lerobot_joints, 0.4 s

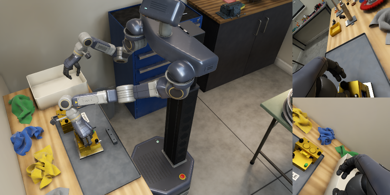R joints 82 44 -57 115 47 -93 3, 430 -367 237, 0 0 -100, 100 0 0, 29, tips 15 25 124, 24 69 125, 6 68 125, -10 40 66, -21 39 59. L joints -45 64 51 35 -75 -109 122, 526 36 119, 0 0 -100, 30 -95 0, 28, tips 15 -25 124, 24 -68 125, 7 -68 126, -10 -40 66, -21 -39 59. Torso joints 645. Base. Camera 638 915 1272, -34 -62 -71, -88 48 0
{"right_j1.pos": 81.6, "right_j2.pos": 44.1, "right_j3.pos": -57.5, "right_j4.pos": 114.9, "right_j5.pos": 47.3, "right_j6.pos": -92.7, "right_j7.pos": 3.1, "right_grip.pos": 30, "right_thumb_x.pos": 15.0, "right_thumb_y.pos": 24.9, "right_thumb_z.pos": 124.2, "right_index_x.pos": 24.3, "right_index_y.pos": 68.8, "right_index_z.pos": 125.1, "right_middle_x.pos": 6.0, "right_middle_y.pos": 68.2, "right_middle_z.pos": 125.1, "right_ring_x.pos": -10.2, "right_ring_y.pos": 40.0, "right_ring_z.pos": 66.0, "right_little_x.pos": -21.3, "right_little_y.pos": 39.4, "right_little_z.pos": 59.4, "left_j1.pos": -45.3, "left_j2.pos": 64.1, "left_j3.pos": 50.6, "left_j4.pos": 34.6, "left_j5.pos": -74.8, "left_j6.pos": -109.3, "left_j7.pos": 121.8, "left_grip.pos": 29, "left_thumb_x.pos": 14.8, "left_thumb_y.pos": -25.4, "left_thumb_z.pos": 124.3, "left_index_x.pos": 24.2, "left_index_y.pos": -67.8, "left_index_z.pos": 125.2, "left_middle_x.pos": 6.6, "left_middle_y.pos": -68.2, "left_middle_z.pos": 125.5, "left_ring_x.pos": -10.2, "left_ring_y.pos": -40.0, "left_ring_z.pos": 65.6, "left_little_x.pos": -21.1, "left_little_y.pos": -38.8, "left_little_z.pos": 59.4, "t1.pos": 645.3, "forward.pos": 0.0, "left.pos": 0.0, "turn_left.pos": 0.0}

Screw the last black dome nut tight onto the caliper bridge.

{"right_j1.pos": 81.6, "right_j2.pos": 44.1, "right_j3.pos": -57.5, "right_j4.pos": 114.9, "right_j5.pos": 47.3, "right_j6.pos": -92.7, "right_j7.pos": 3.1, "right_grip.pos": 30, "right_thumb_x.pos": 15.5, "right_thumb_y.pos": 24.1, "right_thumb_z.pos": 124.0, "right_index_x.pos": 24.2, "right_index_y.pos": 69.4, "right_index_z.pos": 124.6, "right_middle_x.pos": 6.0, "right_middle_y.pos": 68.9, "right_middle_z.pos": 125.1, "right_ring_x.pos": -10.3, "right_ring_y.pos": 39.9, "right_ring_z.pos": 66.1, "right_little_x.pos": -20.9, "right_little_y.pos": 39.4, "right_little_z.pos": 59.4, "left_j1.pos": -45.5, "left_j2.pos": 63.9, "left_j3.pos": 50.5, "left_j4.pos": 35.1, "left_j5.pos": -74.8, "left_j6.pos": -109.2, "left_j7.pos": 121.2, "left_grip.pos": 18, "left_thumb_x.pos": 14.8, "left_thumb_y.pos": -30.3, "left_thumb_z.pos": 124.3, "left_index_x.pos": 24.2, "left_index_y.pos": -62.8, "left_index_z.pos": 125.2, "left_middle_x.pos": 6.6, "left_middle_y.pos": -62.2, "left_middle_z.pos": 125.5, "left_ring_x.pos": -10.4, "left_ring_y.pos": -39.9, "left_ring_z.pos": 64.9, "left_little_x.pos": -20.7, "left_little_y.pos": -38.8, "left_little_z.pos": 59.4, "t1.pos": 645.3, "forward.pos": 0.1, "left.pos": 0.0, "turn_left.pos": 0.0}
